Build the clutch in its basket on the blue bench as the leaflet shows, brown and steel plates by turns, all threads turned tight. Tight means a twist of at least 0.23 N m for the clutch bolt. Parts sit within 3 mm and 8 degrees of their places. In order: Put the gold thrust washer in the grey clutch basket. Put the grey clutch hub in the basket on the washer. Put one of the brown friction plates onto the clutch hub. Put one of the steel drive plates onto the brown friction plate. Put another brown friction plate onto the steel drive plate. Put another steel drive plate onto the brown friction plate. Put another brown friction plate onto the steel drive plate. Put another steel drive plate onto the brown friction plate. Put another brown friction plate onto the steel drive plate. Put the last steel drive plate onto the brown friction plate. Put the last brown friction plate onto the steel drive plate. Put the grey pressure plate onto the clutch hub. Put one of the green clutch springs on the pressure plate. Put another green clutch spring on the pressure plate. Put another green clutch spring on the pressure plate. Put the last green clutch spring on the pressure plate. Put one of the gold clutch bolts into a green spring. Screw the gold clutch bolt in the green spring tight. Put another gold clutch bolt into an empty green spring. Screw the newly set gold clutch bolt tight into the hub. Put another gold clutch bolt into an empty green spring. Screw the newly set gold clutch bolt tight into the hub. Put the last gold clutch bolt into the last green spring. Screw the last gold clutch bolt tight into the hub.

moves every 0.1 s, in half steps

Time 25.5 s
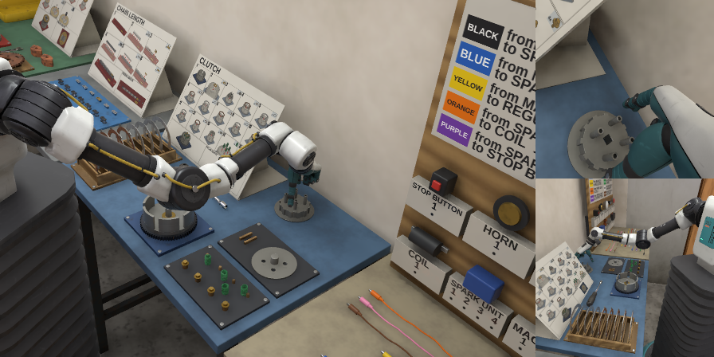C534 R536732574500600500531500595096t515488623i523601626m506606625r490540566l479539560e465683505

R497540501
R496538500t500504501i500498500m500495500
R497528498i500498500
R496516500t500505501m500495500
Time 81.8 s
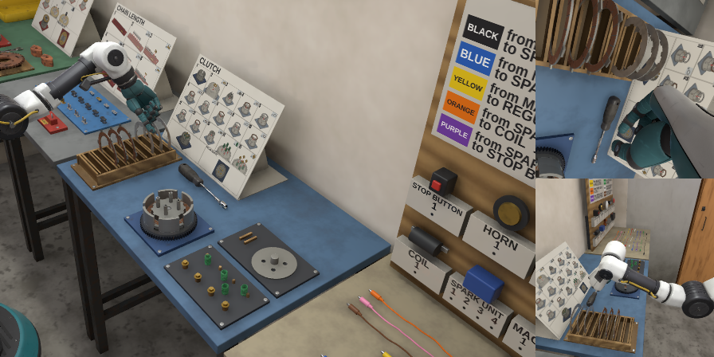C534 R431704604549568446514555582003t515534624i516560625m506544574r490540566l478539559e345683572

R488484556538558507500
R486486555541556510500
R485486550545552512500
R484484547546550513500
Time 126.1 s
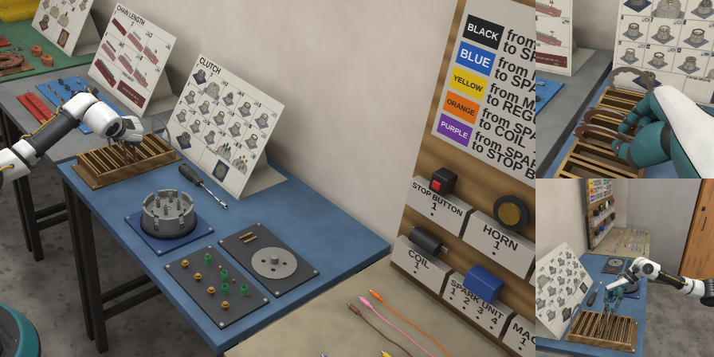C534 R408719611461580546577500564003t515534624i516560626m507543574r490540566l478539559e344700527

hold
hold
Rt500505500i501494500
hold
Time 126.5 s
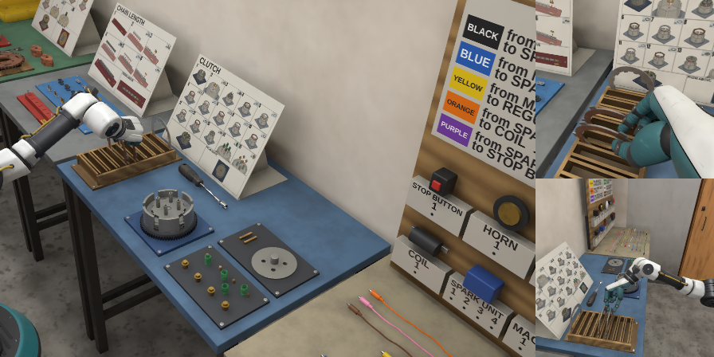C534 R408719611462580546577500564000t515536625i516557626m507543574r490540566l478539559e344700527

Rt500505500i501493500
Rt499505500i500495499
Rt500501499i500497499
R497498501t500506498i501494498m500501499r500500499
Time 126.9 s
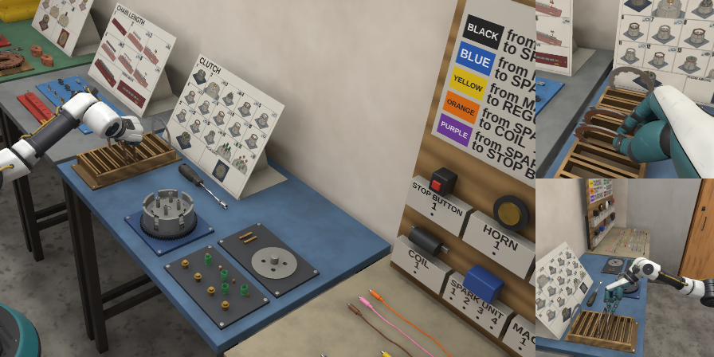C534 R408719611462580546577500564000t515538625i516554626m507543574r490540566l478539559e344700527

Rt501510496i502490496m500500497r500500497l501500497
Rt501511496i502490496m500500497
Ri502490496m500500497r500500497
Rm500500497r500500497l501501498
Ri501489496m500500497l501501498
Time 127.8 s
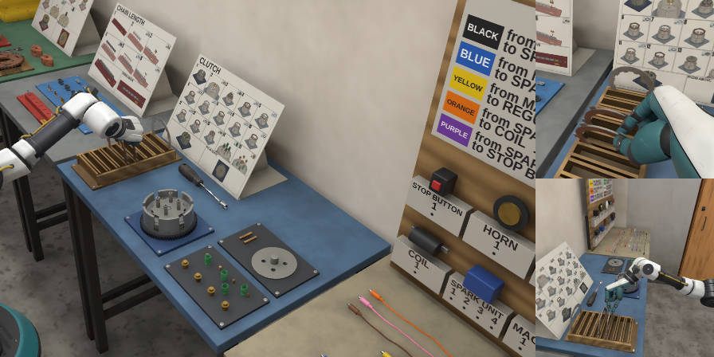C534 R408718611461580546577500564000t515540624i516553626m507544566r490540559l479541553e344700527

R497462501m500500497r500501498l500501498
R498446499
R496438500m500501498r500501499
R497434501
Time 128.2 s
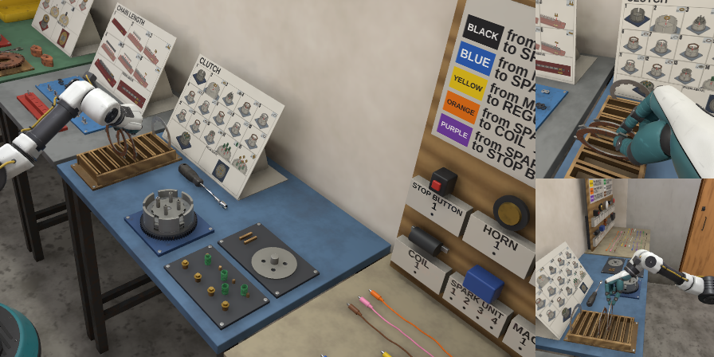C534 R408708611462580546577500564000t515540624i516553625m507544563r490541557l478542552e347698527

R497430501
R500414500498498499500m500501500r500501499l500500499
R504406498494496498500
R519430496479486496500
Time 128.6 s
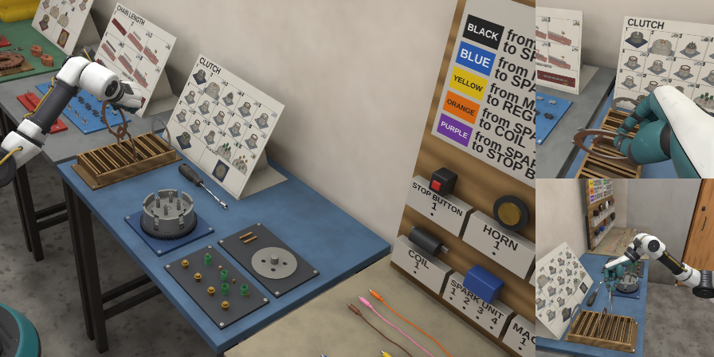C534 R409691610462582543576501565000t515540624i516553626m507545563r490542556l478542551e353693529

R532470494465478492500
R541496495457472489500
R542508494453470489500
R537512490454466487500
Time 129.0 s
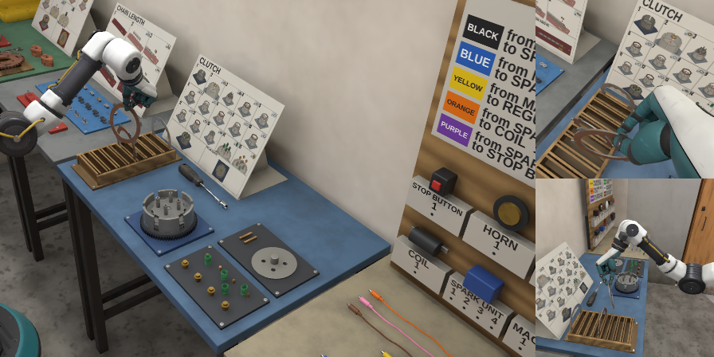C534 R418691607462592507562519576000t515540624i516553626m507545563r490542556l478542551e360681548

R534512488456464487500
R531512484461460487500
R528512482463456488500
R527514479464456486500
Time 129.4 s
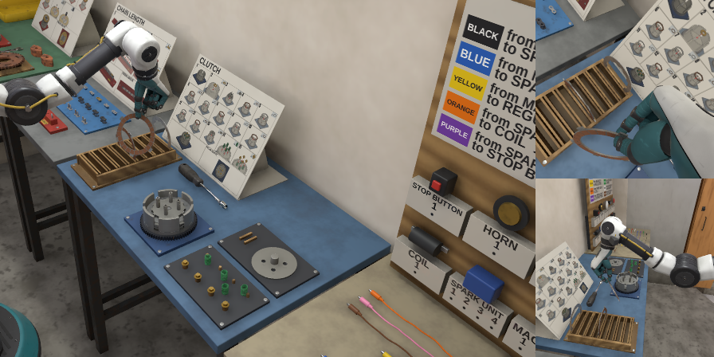C534 R426695603473592471539537584000t515540624i516553626m507545563r490542556l478542551e363668563

R525514480464454486500
R521514478468454487500
R517514473470452488500
R515514469473450487500
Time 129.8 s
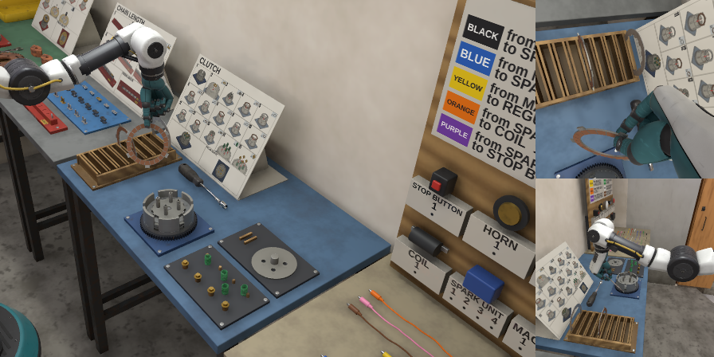C534 R432698596495584445514555583000t515540624i516553626m507545563r490542556l478542551e363658570

R512512470474450488500
R511514467473450490500
R510512466473450490500
R506512464474450488500
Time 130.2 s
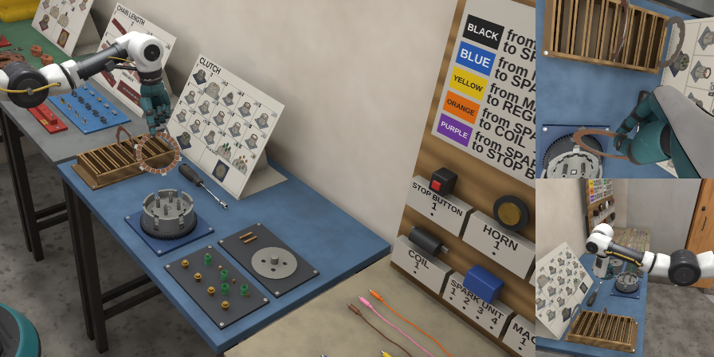C534 R436701589523572434490569572000t515540624i516553626m507545563r490542556l478542551e361660571

R502512459476450489500
R502512456476450489500
R502510456476450489500
R500512452474450488500t503510497r499501499
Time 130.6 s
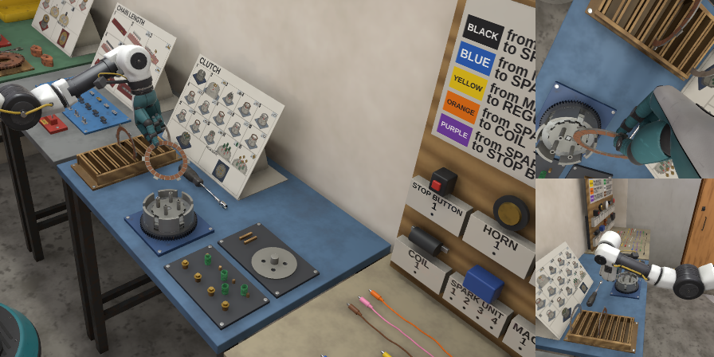C534 R438703580553557437473581552000t515540624i516553626m507545563r490542556l478542551e356674567

R497512448475450487500
R495512445479450484500
R493512444480450483500
R493512441479452482500
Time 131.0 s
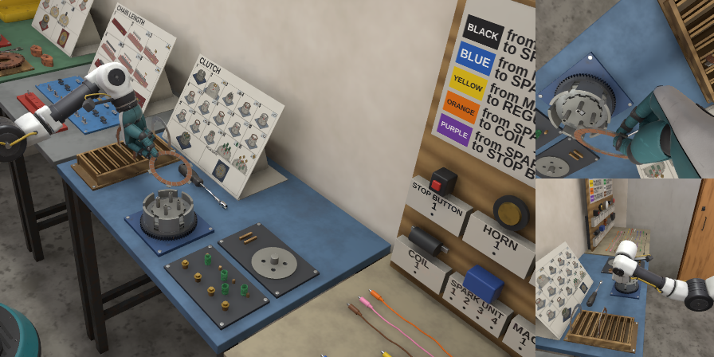C534 R439706569579541454469591527000t515540624i516553626m507545563r490543556l478542551e349690555

R492512438480450480500
R490512434483450478500
R487510430487452475500
R485510427488454474500
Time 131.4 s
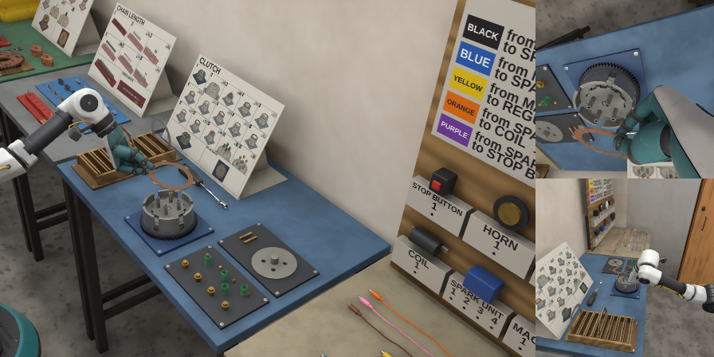C534 R438708556596522482479597507000t515540624i516553626m507545563r490543555l478542551e340703530

R486512429491456473500
R487522449494464480500
R490534470496476488500
R494540487497488493500
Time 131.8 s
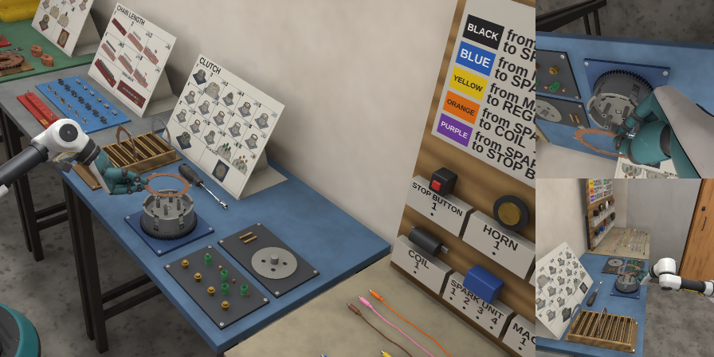C534 R436714547599509504491600499000t516539624i516553625m507545563r490543555l478542551e333702501

R498536499
R499522502
hold
hold
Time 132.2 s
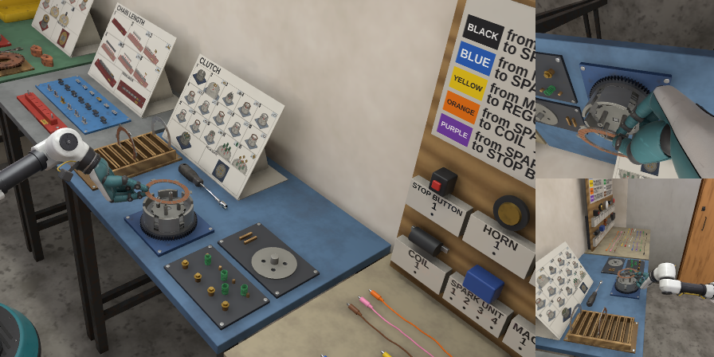C534 R436718547600508505492600499000t516539624i516553625m507545563r490543555l478542551e330703500

hold
R501508503502506501500
R501520506504510500500t500510497
R500526504506512502500
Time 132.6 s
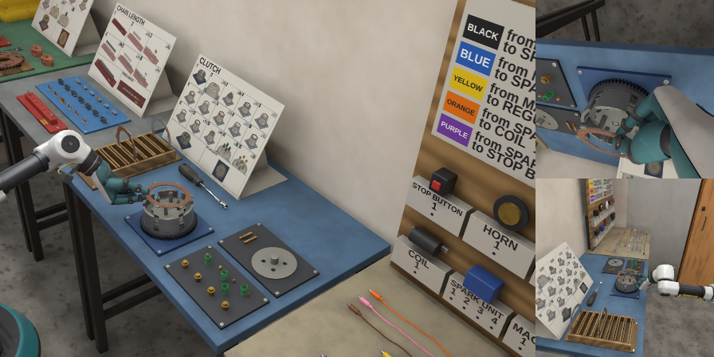C534 R436721547600509500491600501000t516539624i516553625m507545563r490543555l478542551e330704503

R499526502504510500500
R499520502502506501500
R499516502
R499512502
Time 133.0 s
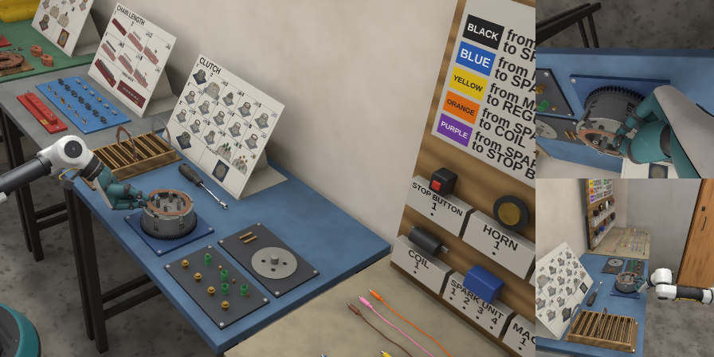C534 R437726547599510497490599503000t516539624i516553625m507545563r490543555l478542551e328705506

R497512501
R497512501
R497514501
R497512501t501511496i502491497
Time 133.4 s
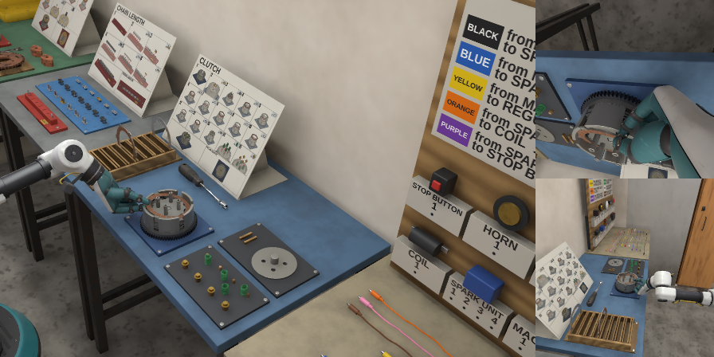C534 R436729547599510497490599503000t516539625i517552625m507545563r490543555l478542551e328706507

R498508499t500509497i501493498
Ri501492497
Rt500509497i501491497
Rt501510496i502490496
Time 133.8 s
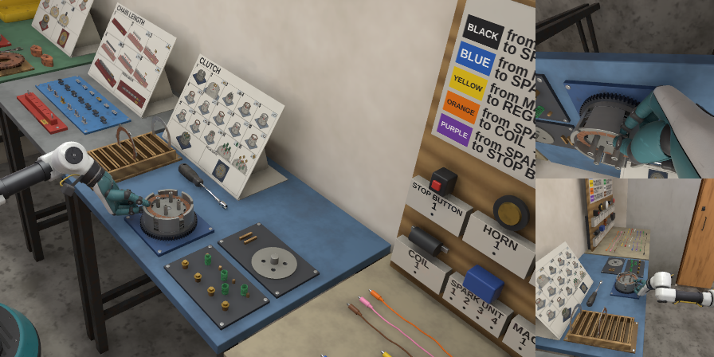C534 R436730547599510497490599503000t515539624i516553626m507545563r490543555l478542551e327706507

hold
Rt501508497i501492497
R499494502t500503499i500498499
Rt500499500i500502500
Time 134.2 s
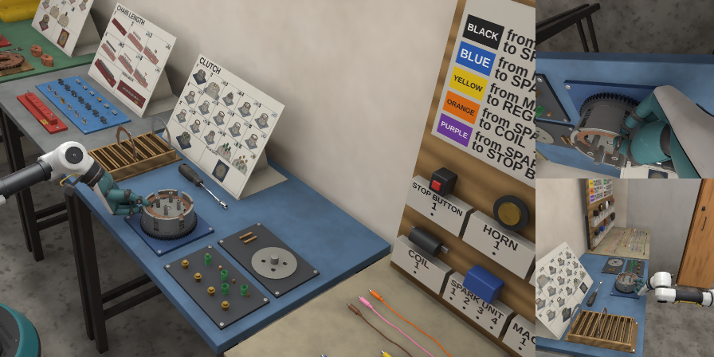C534 R436730547599510497490599503000t515539624i516553626m507545563r490543555l478542551e327706507

Rt500497500i500503500
R496496500t500498500
R487496499
R476496497t500501500
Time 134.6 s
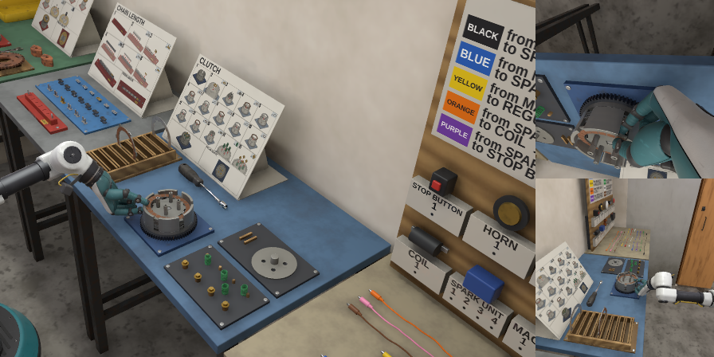C534 R435730547599510497490599503000t515536624i516556626m507545563r490543555l478542551e327706507

R470496495
R468492494t500497500i499505500m500499502r500499501l500499501
R473476497i499506500m500501504r500499502
R485456502i499504500m500500505r500500505l500499504
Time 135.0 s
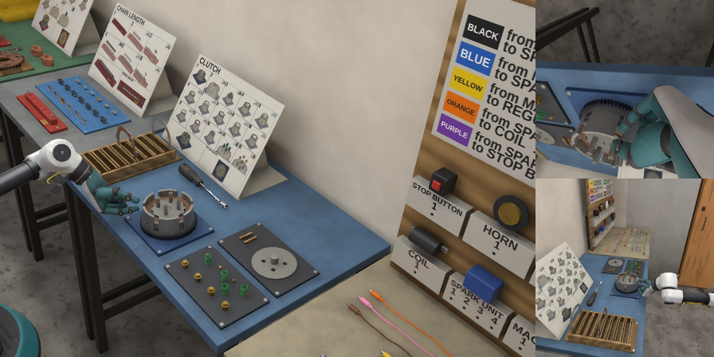C534 R429727545599510497490599503004t515534624i516560626m507546566r490542557l478541552e323707503

R496436514502502504500i500501500m500497505r500499504l501499504
R505426529505506508500i500499500m499498505r500498506l501499506
R516428560508510517500m499501503r500499505
R522440588512516526500m500501503r500499505l501499504
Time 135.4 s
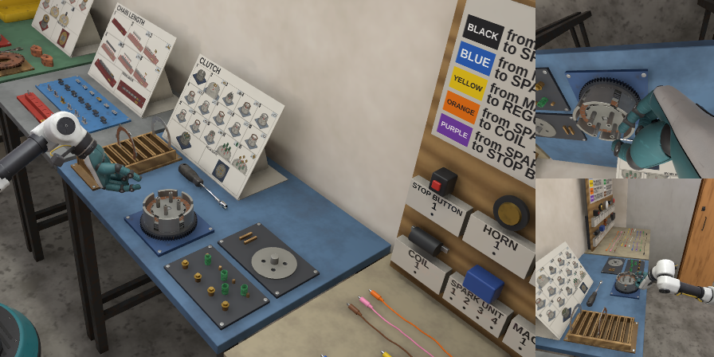C534 R431713553598519492482598508004t515534624i516560626m506544571r490540564l478539558e330706510

R525448606518522528500r500500502l501500502
R524452612526530526500m500499503r500500501
R521458608533540523500
R520462607540548519500
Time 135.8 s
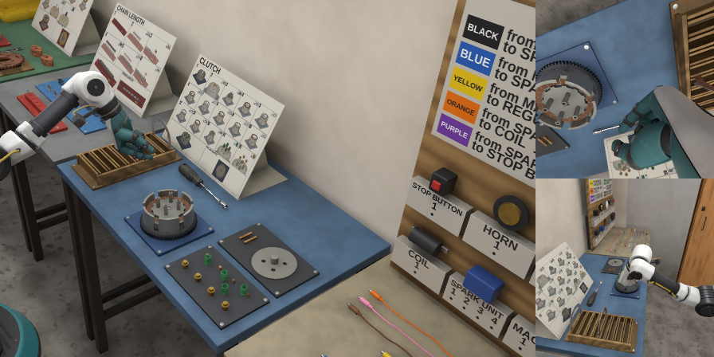C534 R436705576588540475469589534003t515534624i516560626m506543574r490540566l479539560e342700544

R516468602542554512500
R510472596541558507500
R508474592540560504500
R506476587538560503500
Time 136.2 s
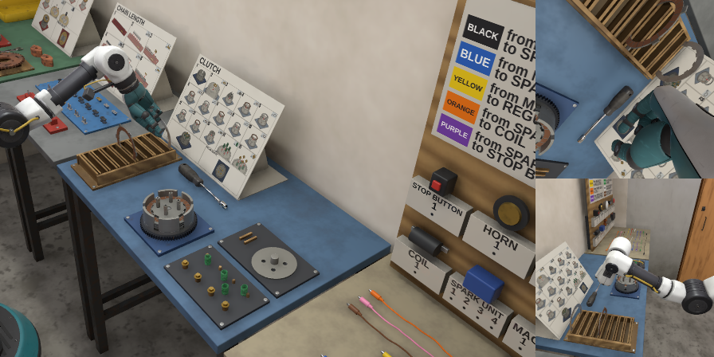C534 R438701595570555455487572568003t515534624i516560626m506543574r490540566l479539560e347686565

R506482580536558504500
R503484578536560504500
R502486572536560504500
R500486571537560505500
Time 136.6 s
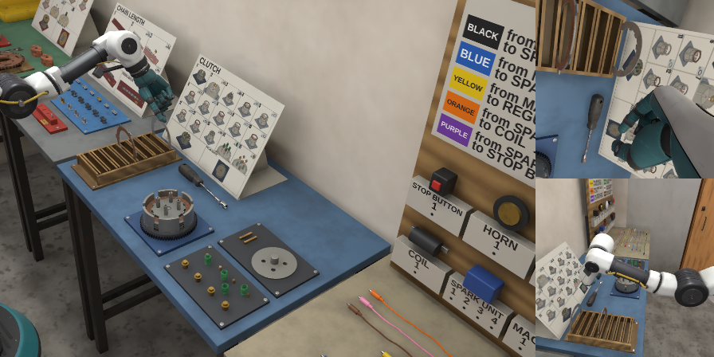C534 R438699611545570445519553583003t515534624i516560626m506543574r490540566l479539560e350672577

R499488565541558507500
R496492562543556511500
R494494558545554512500
R493494555546552513500
